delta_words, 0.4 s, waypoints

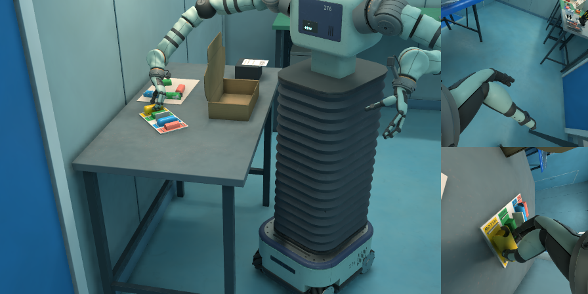R -287 841 1916, -42 87 -25, 51 0 -86, 24, tips 12 19 104, 18 56 105, 3 55 105. L 428 639 1317, -79 61 -2, -36 -42 83, 81, tips 13 10 103, 18 -89 104, 3 -89 105. Base. Camera 876, -1 47 88, 100 2 0

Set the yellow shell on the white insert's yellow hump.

R down 8 tipaway 0 open 6t500496500i500504500m500503500 L right 0 tipaway 0 B500500500
